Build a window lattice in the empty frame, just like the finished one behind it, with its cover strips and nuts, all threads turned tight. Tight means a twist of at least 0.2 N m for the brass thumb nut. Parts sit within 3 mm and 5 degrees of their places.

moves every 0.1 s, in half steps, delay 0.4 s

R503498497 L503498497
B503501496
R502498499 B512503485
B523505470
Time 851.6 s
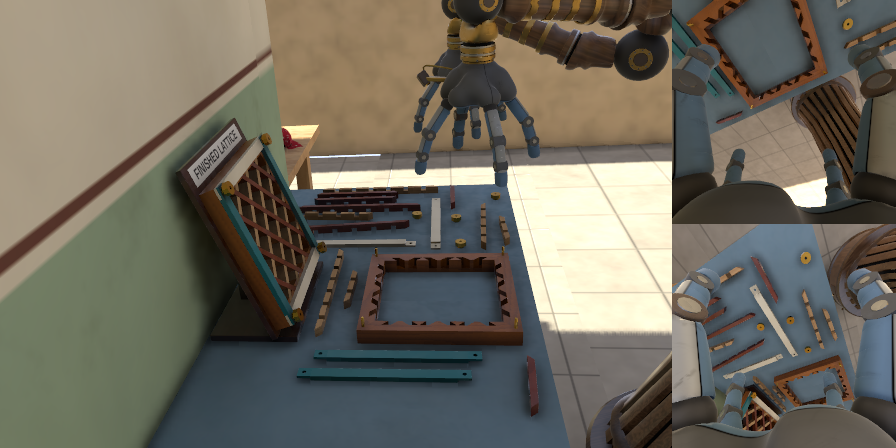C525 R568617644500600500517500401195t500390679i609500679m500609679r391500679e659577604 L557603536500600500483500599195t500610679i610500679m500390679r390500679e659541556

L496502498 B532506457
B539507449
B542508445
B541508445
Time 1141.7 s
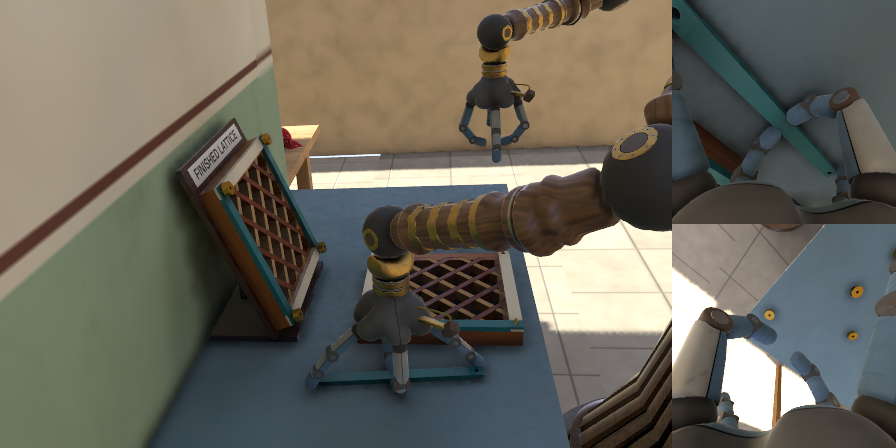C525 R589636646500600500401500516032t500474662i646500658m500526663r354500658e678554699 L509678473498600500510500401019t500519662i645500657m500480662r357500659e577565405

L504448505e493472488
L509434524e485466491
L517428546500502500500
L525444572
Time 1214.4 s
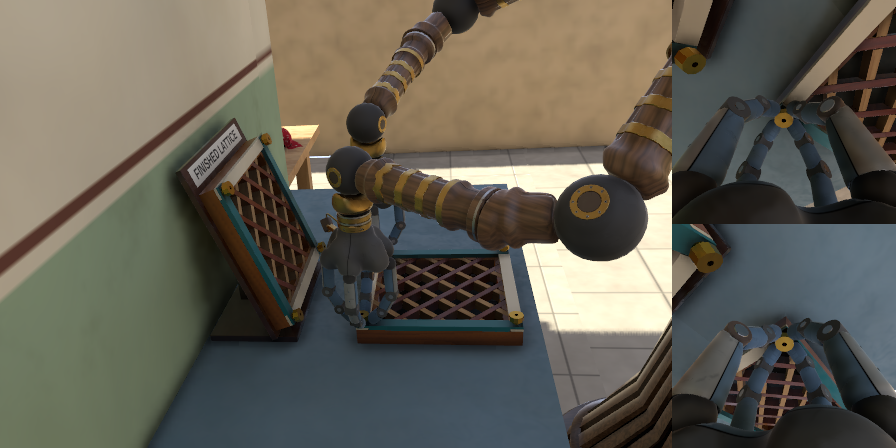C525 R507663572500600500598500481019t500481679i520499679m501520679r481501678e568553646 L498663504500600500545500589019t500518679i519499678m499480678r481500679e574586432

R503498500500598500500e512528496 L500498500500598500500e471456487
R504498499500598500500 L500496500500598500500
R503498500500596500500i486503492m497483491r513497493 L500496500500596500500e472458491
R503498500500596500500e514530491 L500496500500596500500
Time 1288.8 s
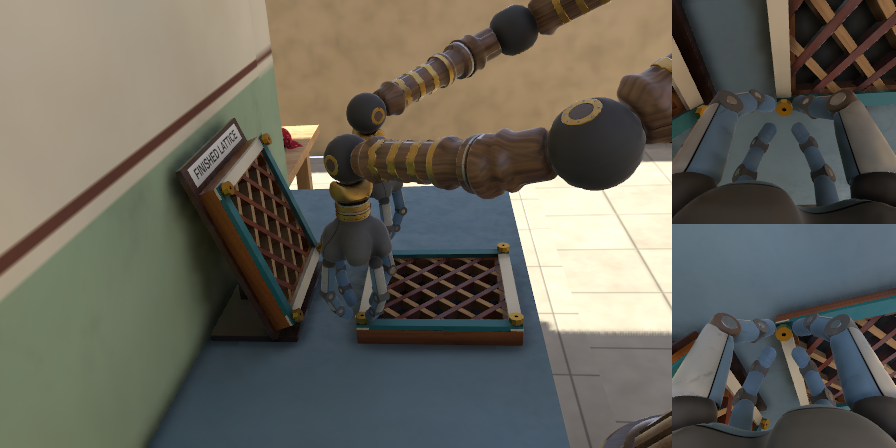C525 R508658572500600500539500408040t500470679i529500679m500530679r470500679e596561622 L497658503500600500584500554039t500529679i530500679m500470679r470500679e572565433

L503498500
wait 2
R503514500t500502500i498500500m500498500r503500500 L502514499t500498500i498500500m500502500r503500500
R503530500t500505500i495500500m500494500r506500500 L502530499t500494500i495500500m500505500r506500500
R502528499t500505500i495500500 L503526500i495500500
R502514499t500505500i494500500m500494500r506500500 L501514502t500494500i495500500m500505500r506500500
R503504500500502500500t500505500i494500500m500494500r506500500 Lt500494500i495500500m500505500r506500500
Rt500505500i494500500m500494500r506500500 L503500500500502500500t500494500i495500500m500505500r506500500
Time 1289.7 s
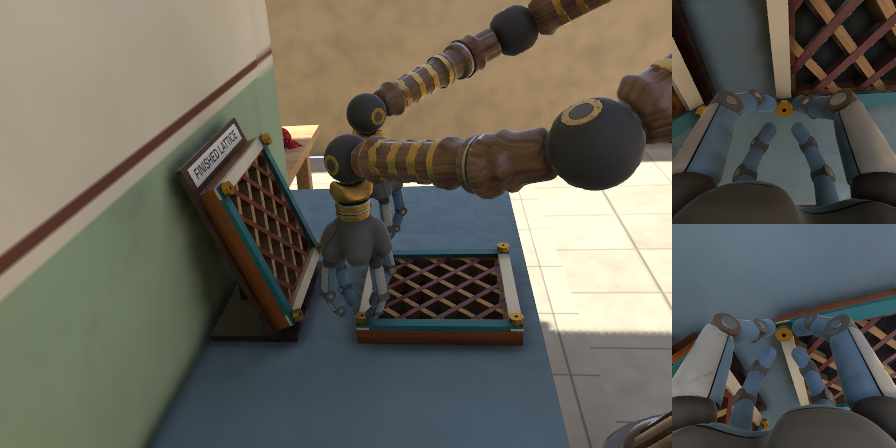C525 R508660572500600500539500408038t500471679i529500679m500529679r471500679e596563621 L497660503500600500584500554037t500528679i529500679m500471679r471500679e573566435

R503498500500502500500t500505500i494500500m500494500r507500500 Lt500500499i494500499m500506499r507500499
R503500500500504500500t500500499i498500499m500494499r502500499 L502498499500504500500i499500500m500503500r501500499
R503500500500512500500t500509495i487500493m500487493r514500492 L502500499500512500500t500488494i487500493m500513493r515500492
R503500500500518500500t500518490i474500484m500475484r526500483 L502500499500520500500t500479489i475500484m500524484r527500483
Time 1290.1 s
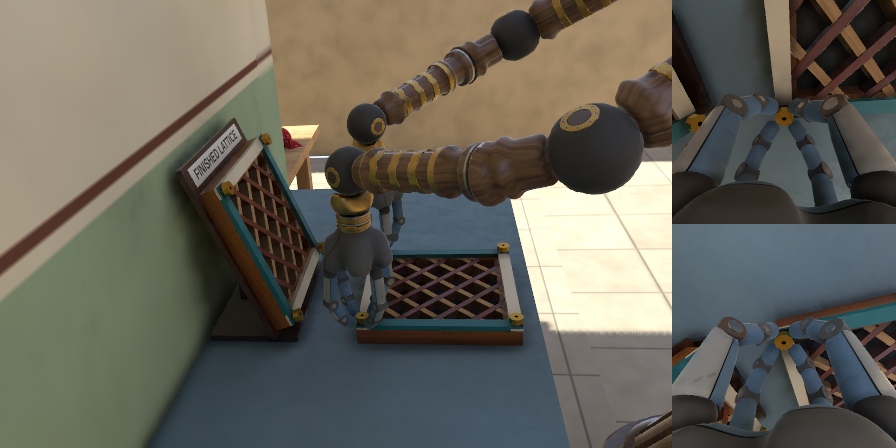C525 R508663572500600500538500408024t500478679i522500679m500522679r478500680e596564620 L498663503500600500584500554024t500521680i523500679m500477679r478500680e573567436

R501500502500516500500t500525485i466501476m500467476r535500475 L503498500501532502500t500479489i473500483m501525484r528500483e494490502
R503498500500510500500 L502496499501538502500t500479488i472501483m501526483r528500482
Rr533499477 L502496499500524500500t500478487i470502481m502529481r531499479
R503498500501502502500m498468477r533498477 L502496499500508500500t500476485i468503478m503532478r534498476
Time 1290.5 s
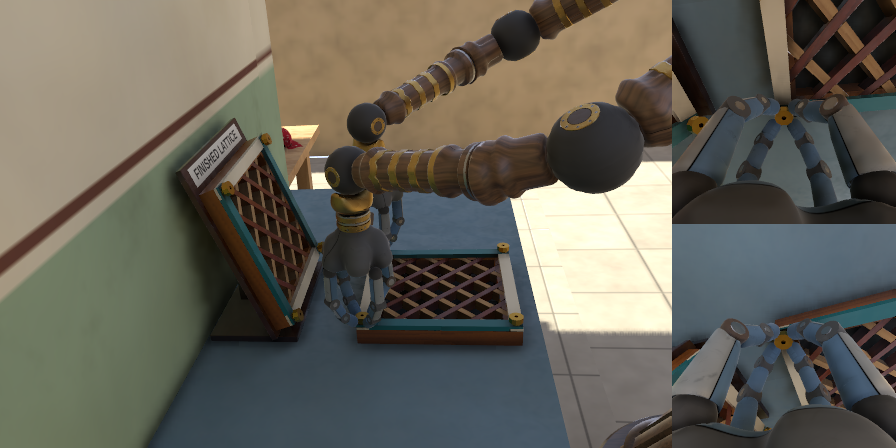C525 R508663571500600500532500405019t500479679i519499679m500518679r480500679e596564620 L498663503501600500588500548020t500520679i521500679m499480679r480500679e573567436

Li468504479r534497477
Lt500479487i471505481m504529481r531497479
R503498500500504500500 L502496499498502501500t500477486i468505479m504532479r533497477
R503498500500520500500 L502496499498520501500i468505478
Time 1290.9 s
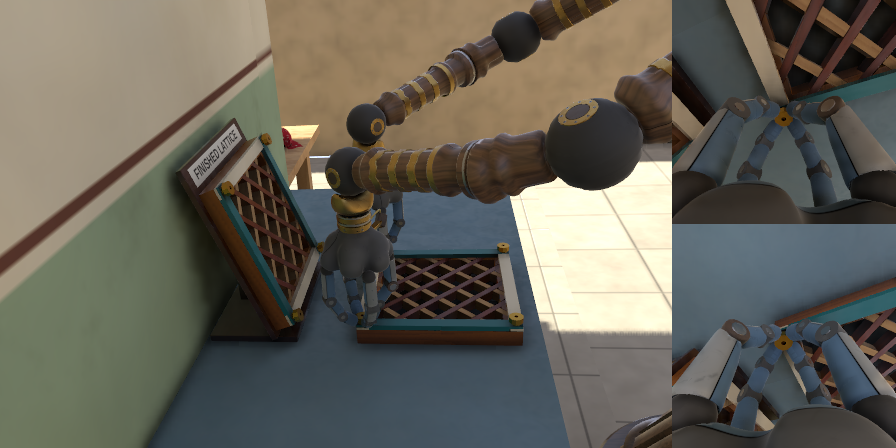C525 R508663572500600500526500403017t500481678i518499678m501518679r481501679e596564619 L498663503500600500596499529018t500518678i519498678m498481678r481501679e572565435

R503498500500536500500 L502496499500540500500m505532478r533496477
R503498500500544500500i467503477m497468477r533497477e498502494 L502496499500548500500i468506479
R503498500500546500500 L502496499501550502500e491486502
R503498500500546500500 L502496499501550502500
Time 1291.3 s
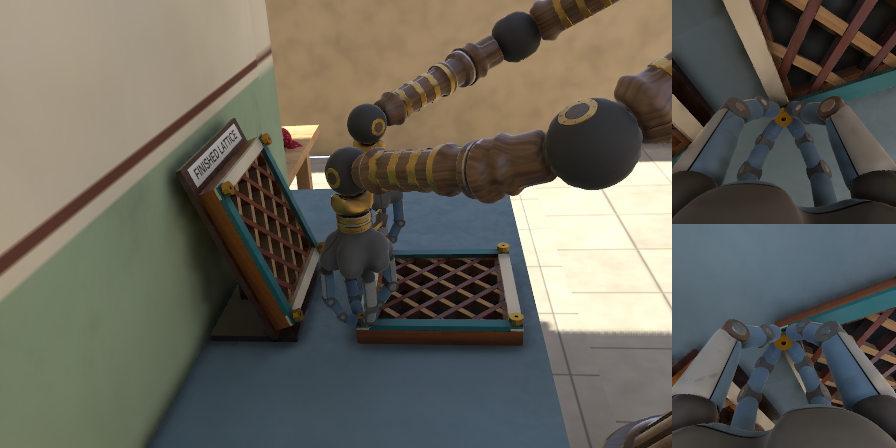C525 R508663572500600500522500403017t500481678i518499678m501518678r481501678e596565619 L498663503500600500597500526018t500518678i519498678m498481678r482501679e572565436

R503498500500546500500 L502496499500550500500
R503496500500546500500i467504477m496468477r533496477 L502496499500548500500t500479488i471506481m505529481r530495480
R503496500500546500500 L502496499500548500500t500482490i475507484m505524485r525495484
R503498500501546502500 L503496500500548500500t500480488i472507481m505527482r529495481e492488506
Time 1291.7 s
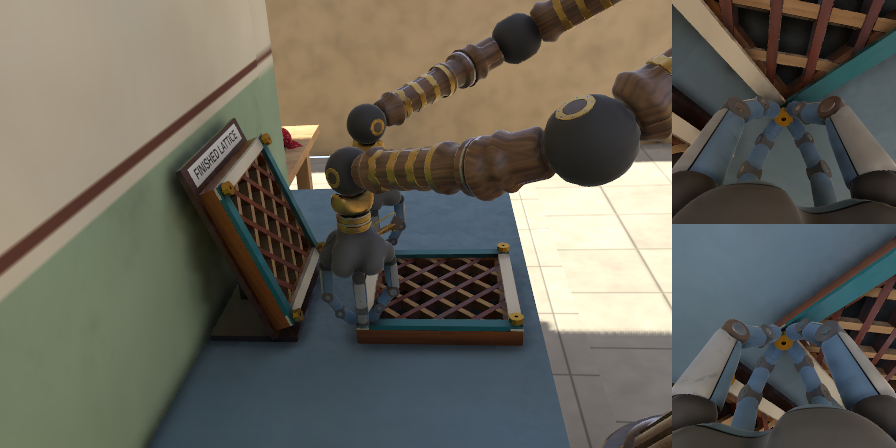C525 R508663572500600500489500401017t500481678i518498678m501518678r482501678e597566619 L498663503500600500600500490018t500518678i519498678m498481678r482501679e571563435

R503498500501546502500 L503496500500548500500t500477487i469506479m504530480r532496479
R503496500500546500500 L503496500498550501500t500478487i470506480m504529481r530496480
R503496500500546500500m496468477r533495477e499504493 L503496500501550502500t500483490i477506485m505523486r524495485
R503498500500546500500 L503496500501548502500
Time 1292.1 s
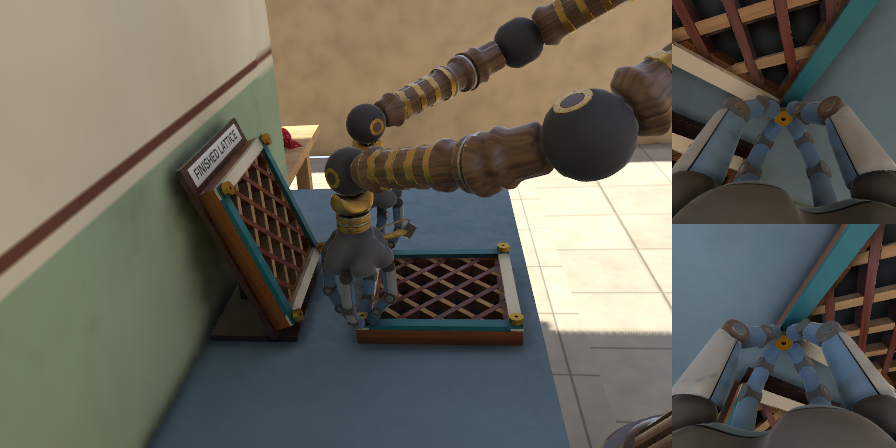C525 R507663572500600500455500411017t500481678i518499678m501518678r481501679e598568618 L497663503501600500589500454018t500519679i520499678m499481678r482500679e570561435

R504496499500546500500 L503496500500548500500t500483491
R504496499500546500500 L503496500500548500500e492488509
R504498499500546500500 L503496500500548500500
R504496499500546500500i467506477m493468477r532493478 L503496500500550500500t500481489i473505483m505527483r527495483
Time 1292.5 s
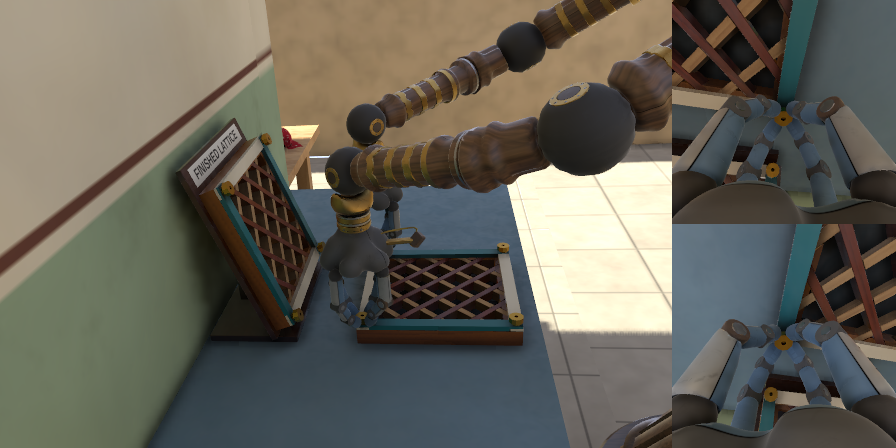C525 R507663572500600500427500432017t500481678i518499678m501518678r481501679e599570617 L497663503500600500566500425018t500518679i520500678m499480678r482500679e570560434

R504496499500546500500e499504493 L503496500500550500500t500479487i470505480m505530480r530496480
R504496499501546502500i467507477r532491478 L503496500501548502500t500477485i468505478m505533477r533496477
R504496499501546502500 L503496500501548502500r533495477
R504496499500546500500 L503496500500550500500i468506478m507532477e494488508
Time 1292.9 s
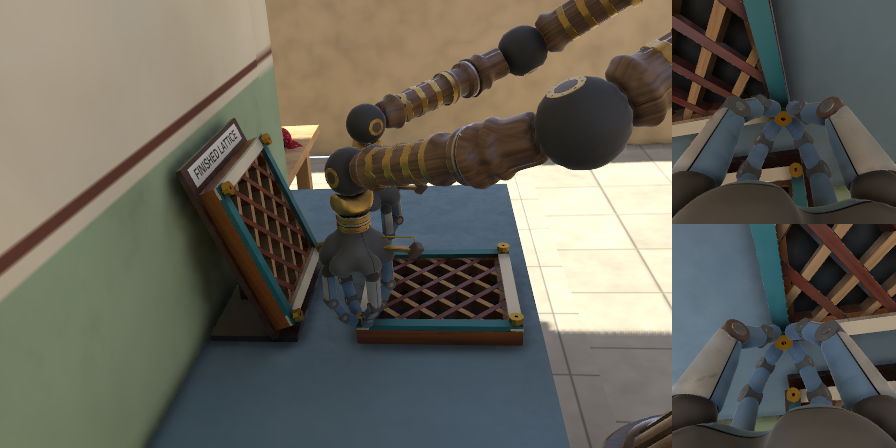C525 R507663572500600500408500461017t500481678i518497678m503518678r482503678e600573616 L497663503500600500534500406018t500518679i519500678m499480678r482500679e569558435

R503496497500544500500t501522486i467508477m492467477r532490478 L503496500500548500500i468507478r533493477
R503496497500534500500 L503496500500536500500
R504496499500522500500 L503496500500524500500i469509478m510532478r533491477
R504496499500516500500t501523486i467509477m491467477r532489478 L503496500500518500500
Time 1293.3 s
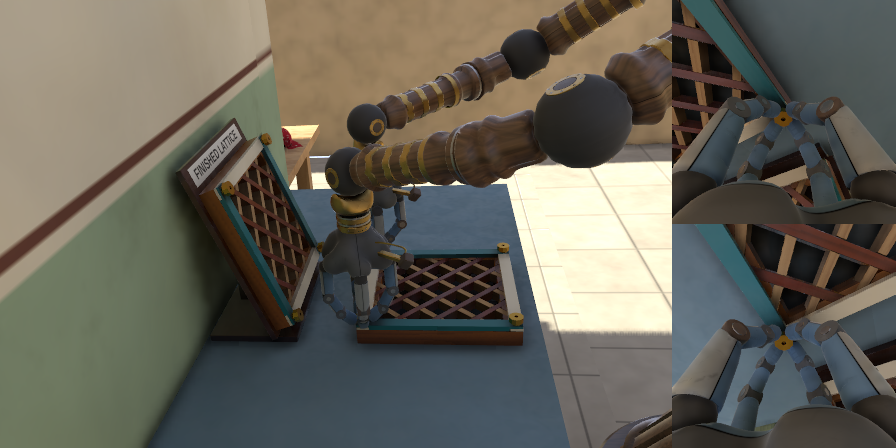C525 R507663572500600500400500495017t500481678i518498678m502518678r482502678e601575616 L497663503500600500497500400017t500517678i519498678m497481678r482502678e568557435

R504496499500516500500e495494497 L503496500500518500500
R503496497500516500500t501522486i467510477m490467477r532488478 L503496500500518500500t499478486i468511478m512532478r533490477
R503496497500516500500 L503496500501518502500
Lt499478486i468512478r532489478
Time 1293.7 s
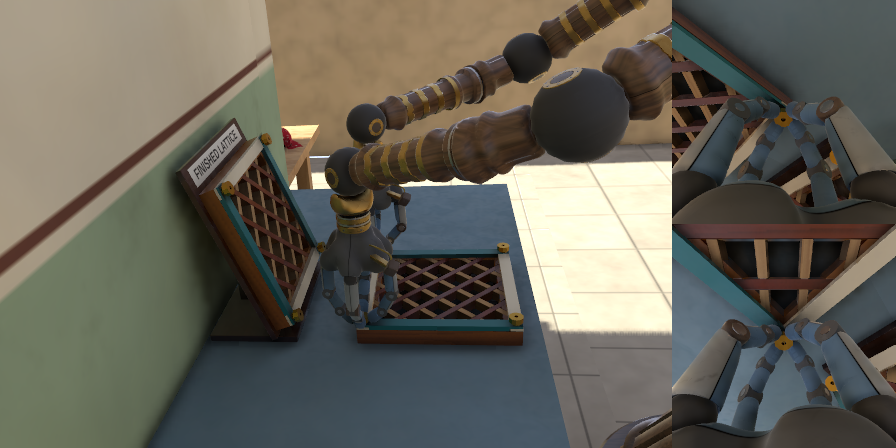C525 R507663572500600500402500517017t500481678i518497678m503518678r482503678e602576615 L497663503500600500474500404017t500517678i519497678m496481678r482502678e568556435

Rt501523486i467511477m489467477r532487478
Lt499478486m513532477r532488477
Rt501523485i467512477r532486477
R504496499500504500500 L503496500500506500500t499478486i468513477r532487477
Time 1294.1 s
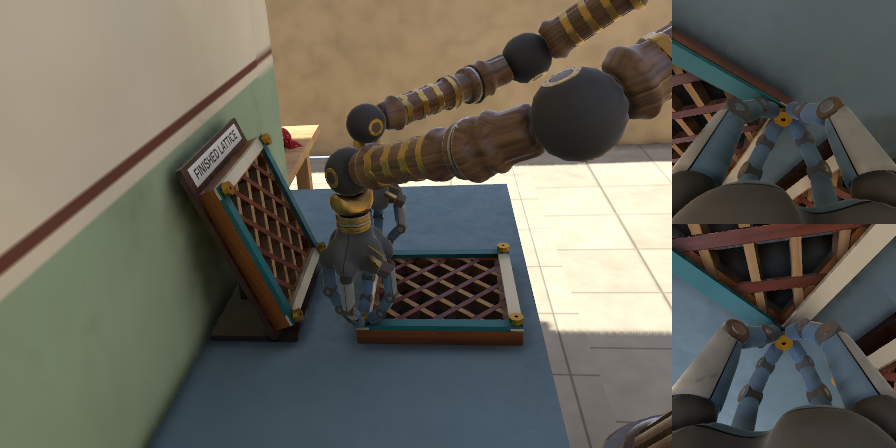C525 R507663572500600500404500528017t500481678i518498678m503518678r482502678e602576615 L497663503500600500463500407017t500517678i519497678m496481678r482502678e568556434

R504496499500516500500t501523485m488467476r533486477 L503496500500516500500
R503496497500526500500t501522486 L503496500500526500500
R503496497500530500500t501522486i467512477r532486477 L503496500500532500500t499478486i468514477m514532477r532487477
R503496497501530502500t501522486i468513477 L503496500500530500500t499478486e495492509
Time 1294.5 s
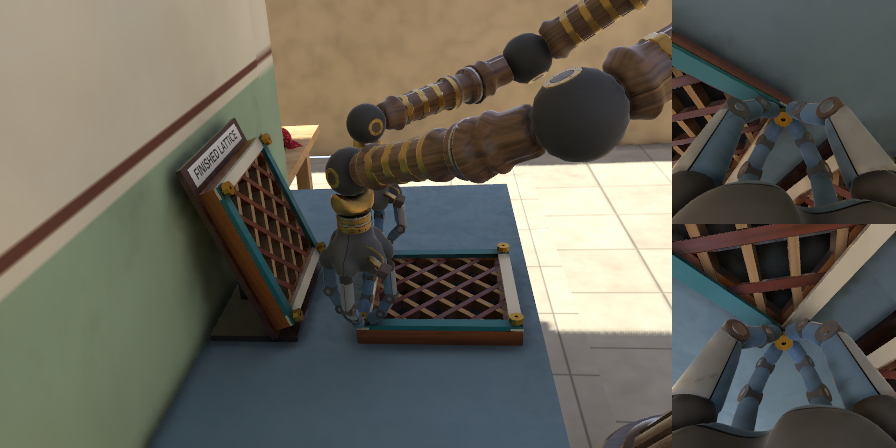C525 R507663572500600500404500528017t500481678i518498678m502518679r482502678e602576615 L497663503500600500463500407017t500517678i519497678m497481678r482502678e568556435

R503496497500520500500t501523485m487467476 L503496500500520500500t499478486r532486477
Rt501522486 Lt499478486
R504496499500504500500t501522486i468514477r532485477 Lt499477486i469514478
Rt502522486m486467476 Lt499477486m514532477r532486477
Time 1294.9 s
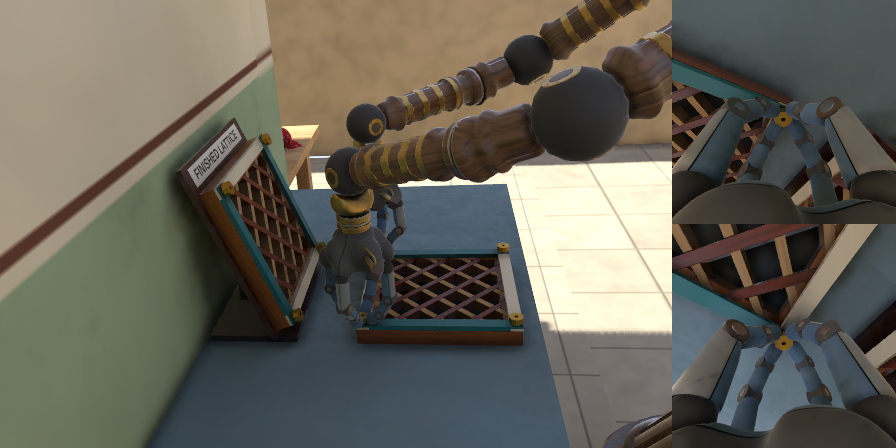C525 R507663572500600500410500544017t500481678i518498678m502518679r482501679e602577614 L497663503500600500447500415017t500518678i519498678m497481678r482502678e567555435

Rt502522486 Lt498478486
Rt502522486 Lt498477486
Rt502522486i468514477 L503494500t498477486
Rt502522485 Lt498477486
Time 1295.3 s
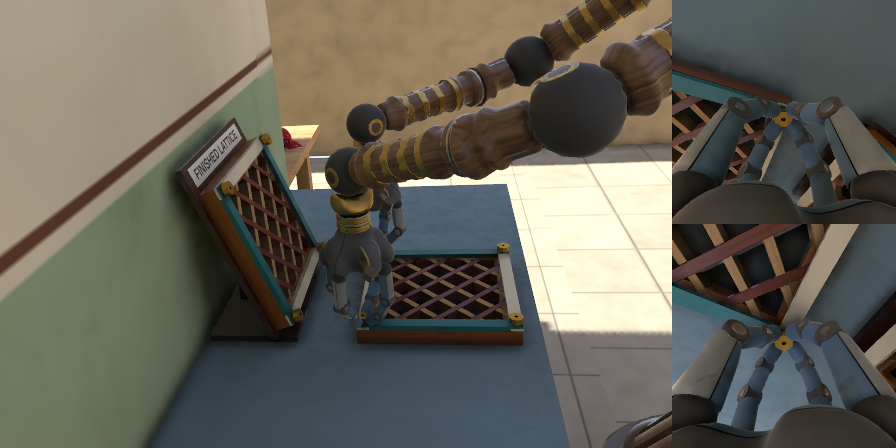C525 R508663572500600500412500548017t500481678i518498678m502518679r482501679e602577614 L497663503500600500443500418017t500518679i519499678m498481678r482501678e567554435

Rt502522485m485467475 Lt498477486
Rt502522485i468515477 L504494499t498477486
Rt502522486 Lt498477486
Rt502522486 Lt498477485
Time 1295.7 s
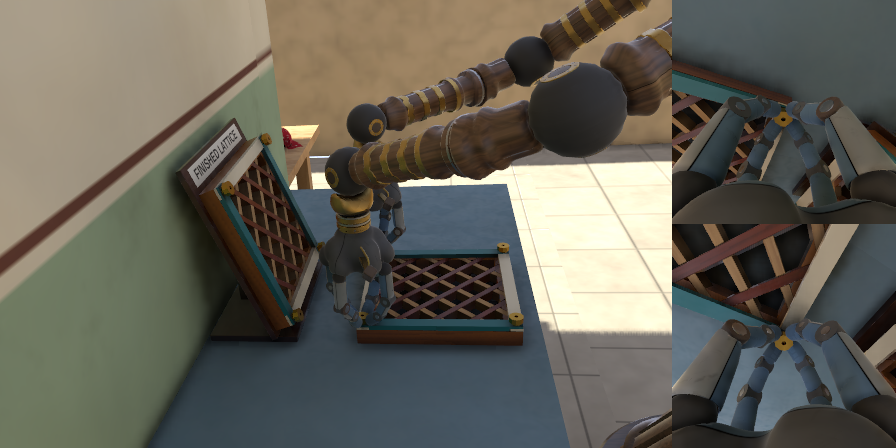C525 R508663572500600500412500548017t500481678i518498678m502518679r481500679e602577614 L497663503500600500443500418017t500518679i519500678m499481678r482500679e567554435

Rt501512494i483504490m495481489r518495490 Lt499488493i483504490m504517490r517496490
Rt500500499i500499500m501500500r501500500 Lt500500501i500499500m500501500r501500500
Rt500499500i501499500m501501500r499500500 Lt500501500i501500500m500499500r499500500
R502498499t500499500i501500500m499501500r499499500 Lt500501500i501501500m501499500r499499500
